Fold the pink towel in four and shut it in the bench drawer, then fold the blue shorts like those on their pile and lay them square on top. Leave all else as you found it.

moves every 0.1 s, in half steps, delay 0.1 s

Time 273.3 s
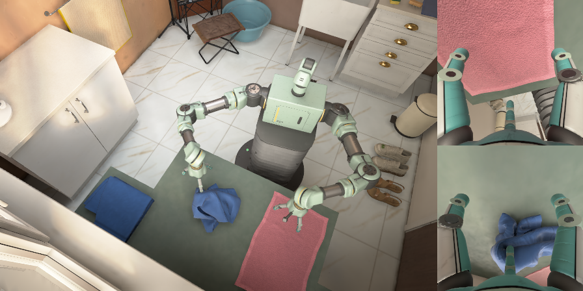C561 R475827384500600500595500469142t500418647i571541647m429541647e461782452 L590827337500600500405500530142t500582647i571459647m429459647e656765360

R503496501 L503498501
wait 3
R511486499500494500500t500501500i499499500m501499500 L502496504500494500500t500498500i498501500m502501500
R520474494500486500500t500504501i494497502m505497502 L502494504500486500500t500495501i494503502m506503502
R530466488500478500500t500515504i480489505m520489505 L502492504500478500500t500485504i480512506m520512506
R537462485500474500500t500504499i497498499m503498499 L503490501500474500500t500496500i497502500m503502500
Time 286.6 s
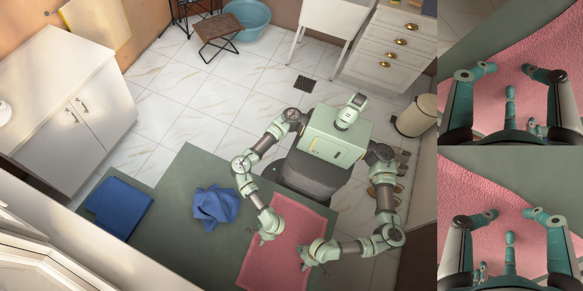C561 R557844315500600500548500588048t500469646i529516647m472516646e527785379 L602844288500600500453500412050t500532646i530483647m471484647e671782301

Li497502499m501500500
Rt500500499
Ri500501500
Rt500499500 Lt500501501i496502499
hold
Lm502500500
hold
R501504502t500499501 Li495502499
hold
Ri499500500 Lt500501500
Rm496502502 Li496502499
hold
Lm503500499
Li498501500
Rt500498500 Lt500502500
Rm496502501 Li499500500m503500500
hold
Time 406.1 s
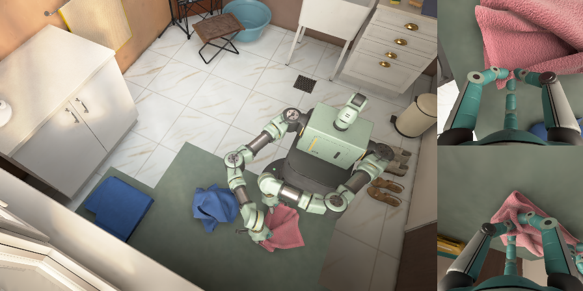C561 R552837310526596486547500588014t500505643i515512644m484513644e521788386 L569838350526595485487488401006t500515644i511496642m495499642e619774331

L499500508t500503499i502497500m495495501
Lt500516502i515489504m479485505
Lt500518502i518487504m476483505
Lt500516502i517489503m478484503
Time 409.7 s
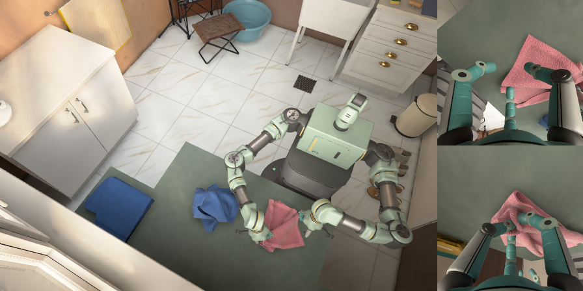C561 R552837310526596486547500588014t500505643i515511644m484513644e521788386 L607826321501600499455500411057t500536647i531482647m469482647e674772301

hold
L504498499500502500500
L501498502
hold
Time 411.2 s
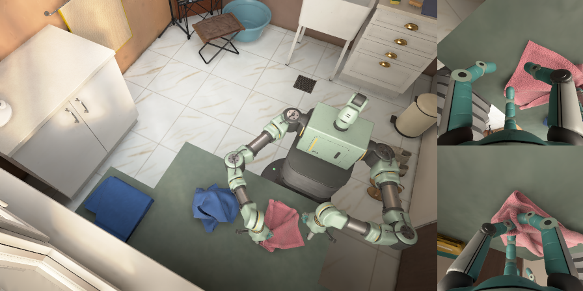C561 R552837310526596486547500588014t500505643i515511644m484513644e521788386 L608827319500600500453500412057t500536647i531482647m469482647e676772301

L481498515500498500500
L472498523500496500500t500495499i494503499m506504499
L466498528500494500500t500497500i497502500m503501500
L463500530500492500500t500495499i494504499m506503498
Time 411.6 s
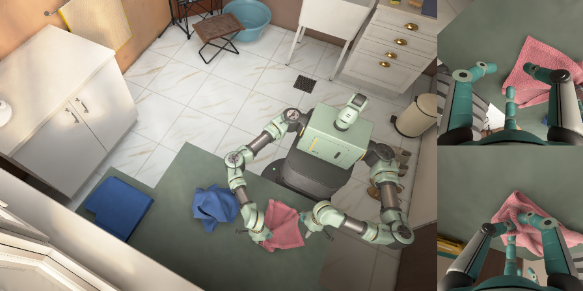C561 R552837310526596486547500588014t500505643i515511644m484513644e521788386 L605827322500600500454500411049t500532646i528484646m472484646e672772301

L461502534500492500500t500489497i488507496m513507495
L459504536500492500500t500498499i497502499m503502499
L458504537500492500500t500494499i492504498m508505498
L458504537500490500500t500502501i502499501m498499502
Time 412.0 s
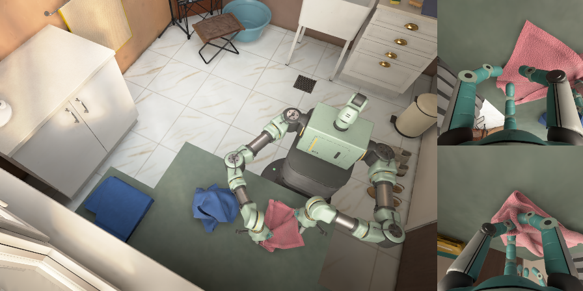C561 R552837310526596486547500588014t500505643i515511644m484513644e521788386 L598827327500600500458500409034t500527645i521488644m479488644e664773303

L458506537500490500500t500496499i495503499m504503499
L456508535498490501500t500502501i501499501m498499501
L458510534498490501500t500495499i494504498m506503498
L459512536500490500500t500502501i502499501m499499501
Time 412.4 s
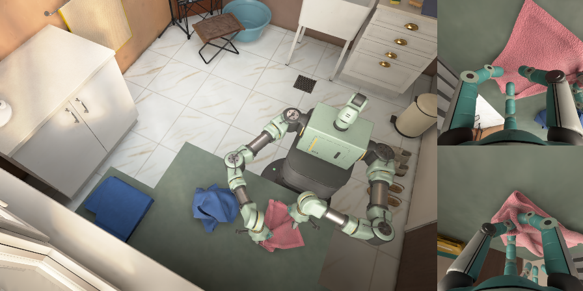C561 R552837310526596486547500588014t500505643i515511644m484513644e521788386 L592829332500600500462500407030t500525645i519489644m481489644e657774305

L462514533501490502500t500494498i493505497m508504497
L465514533501492502500t500501502i504498503m497498503
L467516529t500498500i498501500m502501500
L470520530t500490496i488507494m512507494
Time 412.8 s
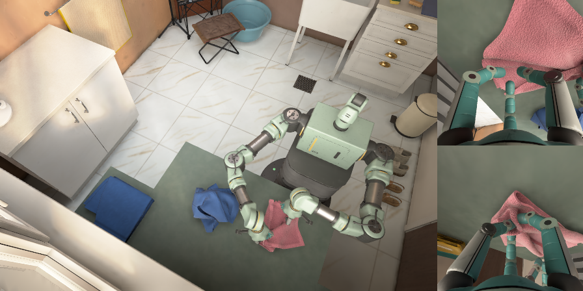C561 R552837310526596486547500588014t500505643i515511644m484513644e521788386 L585831337500600500467500405025t500523645i517491645m484490645e650777308

L473526527500498500500t500499500i500500501m500500501
L478530523t500497499i496502499m504502499
L480532519t500505504i508495505m491495505
L483530517t500502501i502499501m498499501e479532512
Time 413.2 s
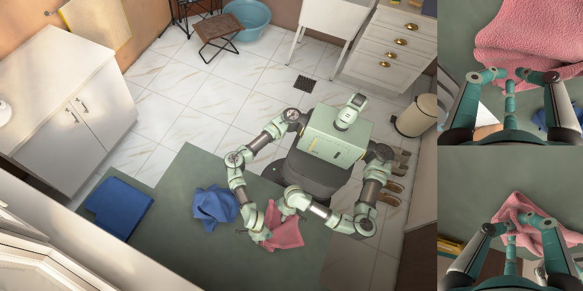C561 R552837310526596486547500588014t500505643i515511644m484513644e521788386 L580836342500600500468500405017t500519645i513493644m487492644e643780311

L486528514t500502502i505497503m494497503
L492520512
L498514507i503498501
L501512502
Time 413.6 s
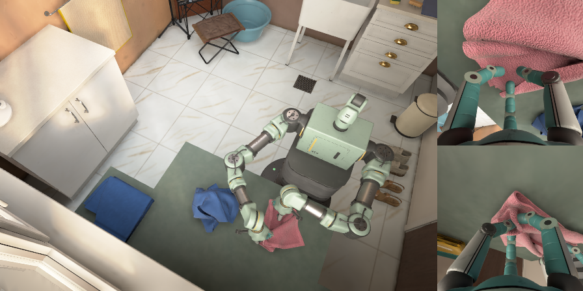C561 R552837310526596486547500588014t500505643i515511644m484513644e521788386 L578840343500600500468500405025t500521646i517490647m482490647e641784312

L503512500
L503512500
L503510500
hold
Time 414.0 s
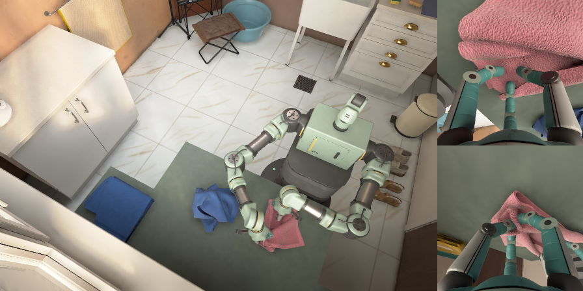C561 R552837310526596486547500588014t500505643i515511644m484513644e521788386 L578842343500600500468500405026t500521646i518489646m482490647e641785313

Lt500501500
Li501500501
Lm499499500
hold
Lt500501501
hold
Lt500502501
R504498499 L506502501
R509498498 L509502498i502499501
R512498496 L513502497m499499501
R516496495 L518502493
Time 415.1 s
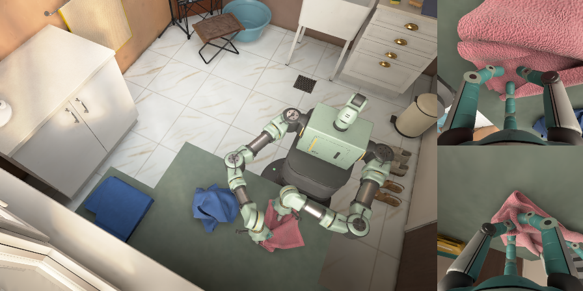C561 R552837309526596486547500588014t500505643i515511644m484513644e521788386 L578843343500600500468500405026t500521647i517490646m481490646e641786312

R518496493 L521502494
R519496492 L524502491
R521498491 L525502493i504500501m502499500
R521498491 L525502493
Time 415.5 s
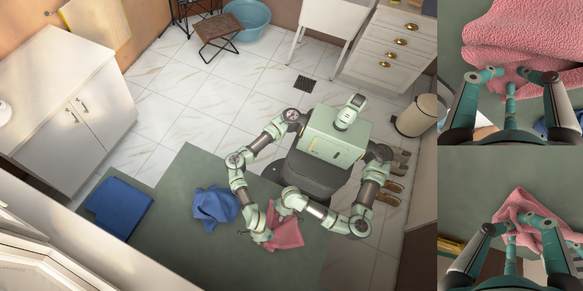C561 R554837308526596486547500588014t500505643i515511644m484513644e522788384 L580843342500600500468500405028t500521647i517489646m479489647e644786311

R519498492 L525502493m503499499
R518498493 L523502494i504499501m504499499
R515498493 L521502494
R513498494 L517502496i505499502
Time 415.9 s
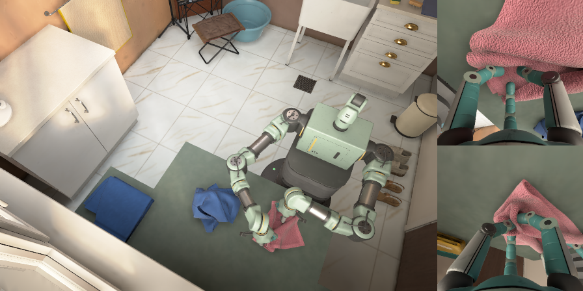C561 R557837307526596486547500588014t500505643i515511644m484513644e524788382 L583843341500600500468500405027t500522647i518490646m480489647e647786309

L513502497m503500500
R507496499
Lm504500499
hold
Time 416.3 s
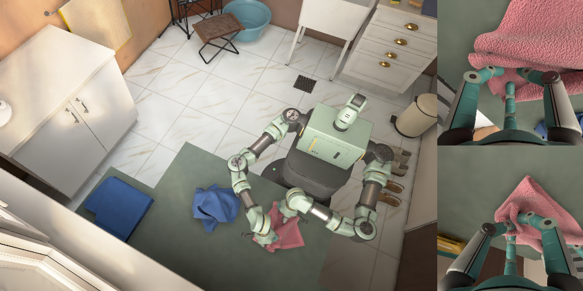C561 R558837306526596486547500588014t500505643i515511644m484513644e524788382 L584843341500600500468500405027t500522647i519490647m482489647e647786309

Li504498501
R503498500 Lm503500499
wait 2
R504498499
R506498498 Lm501501500
hold
Lt500500501
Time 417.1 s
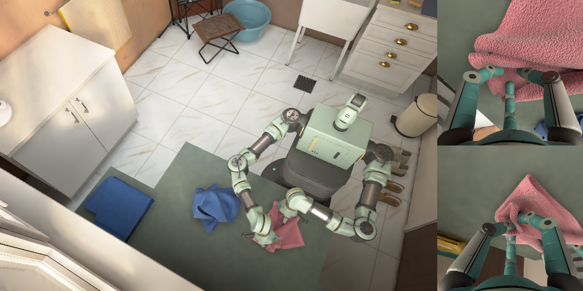C561 R558837306526596486547500588014t500505643i515511644m484513644e525788381 L585843341500600500468500405027t500522647i519490646m482489646e647786309

hold
Lt500501500
Lt500500499m501501500
Li504498502m500501500
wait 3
Li504497501
Lt500500501
Lm500501500
hold
hold
R501496502499500498500 L506492501m499501500
R500496503496500495500 L506480501t500501500i504497502m498500500
R497494503497500493500 L504468502
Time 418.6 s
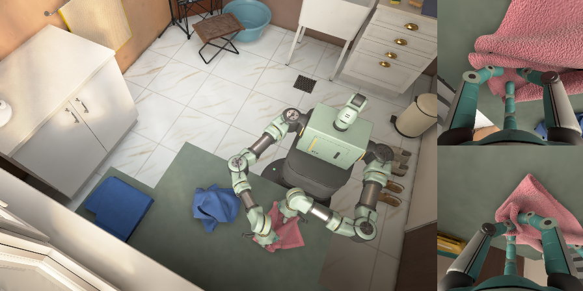C561 R559837306526596486547500588014t500505643i515511644m484513644e525788382 L585843341500600500468500405027t500521647i519489646m482489647e647786309

R495494504495500491500 L503460500t500502500i504498501m498500500
R495492504494500489500 L501460502500502500500i501500500m499499500
R494492505494500489500 L503466500500504500500t500502500i499501499m499499500
R494492505493500488500 L505472496500512500500
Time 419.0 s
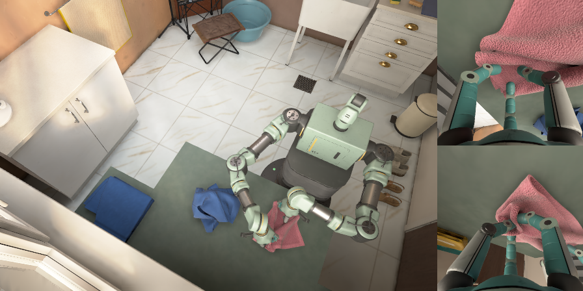C561 R558836306530594484547500588014t500505643i515511644m484513644e523790383 L585838340500600500468500405032t500523647i523487648m480489647e647782309

R494492505493500488500 L510476490500518500500t500502500m498499500
R494494505493500485500 L516478482500524500500i500500499
R494494505493500485500 L523480474500526500500t500502499i501499499m498498500
R494494505493500485500 L529482463498528501500m499499500
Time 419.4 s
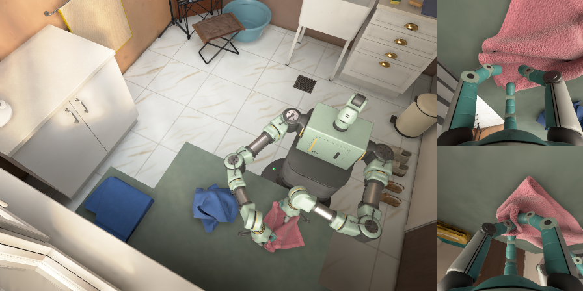C561 R556835306537590480547500588014t500505643i515511644m484513644e520793387 L586833339500600500459500409034t500525647i521488647m478488647e650778308

R494496505491500486500 L534484457498530501500t500502500i502499500m498499500
R494496505491500486500 L538486451500530500500
R494498505490502485500 L538488446500530500500t500502500i502499500m498499500
R491498505490502485500 L536490445500530500500
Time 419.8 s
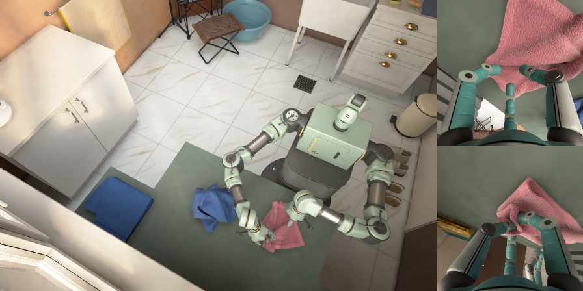C561 R555835307544586476547500588014t500505643i515511644m484513644e518796391 L591831332500600500445500417038t500527647i523487646m477487647e657774305

R492498506492500483500 L532492448500530500500t500502500i502499500m498499500
R492498506492500483500 L528496452500532500500t500501500m499499500
R492500506492500483500 L525500454500530500500t500501500m499499500
R494500505490500485500 L520508458500530500500
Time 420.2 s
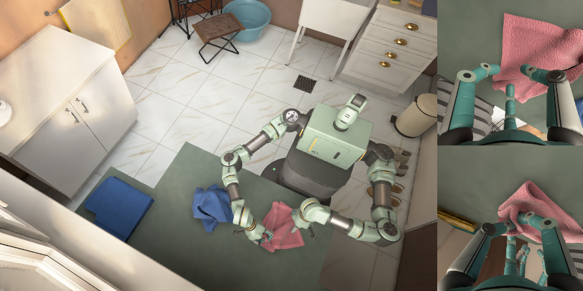C561 R554835307551581472548500588014t500505643i515511644m484513645e517798393 L595830324500600500433500426042t500529647i525486646m475486647e663773304

R494502505491500486500 L518512459499528498500t500501500i501500500
R494500505491500486500 L517518461500528500500
R494502505494500487500 L514520460498528501500t500501500i501499500m499499500
R494500505494500487500 L511526463498526501500
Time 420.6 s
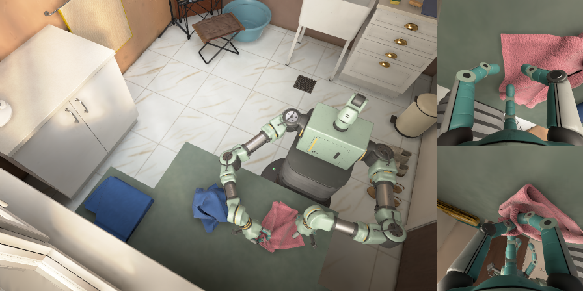C561 R553835308557576468548500588014t500505643i515511644m484513645e516802396 L598832317500600500422500438044t500530647i526485647m475485647e667772303

R495502504493500488500 L509526464498524501500
R495502504493500488500 L508528468500522500500
R495502504494500489500 L507526471500520500500
R498502504495500491500 L507526474500518500500
